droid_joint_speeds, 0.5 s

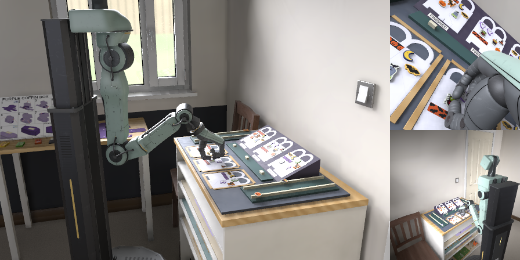R joints 4 -9 137 14 -92 -17, 460 40 17, 1 0 -100, 95 32 1, 0, tips 22 43 129, 25 67 131, 8 53 90, -14 48 80. Torso joints 601. Base. Camera 495 -1429 619, -7 95 -30, 100 7 -2

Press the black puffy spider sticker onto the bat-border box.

[0.00, -0.03, -0.04, 0.00, 0.06, -0.01, 1.00, 0.001, 0.007, -0.002, 0.000, -0.005, 0.000, 0.000, 0.000, -0.003, 0.000, 0.000, -0.002, 0.000, 0.000, 0.000, 0.000]
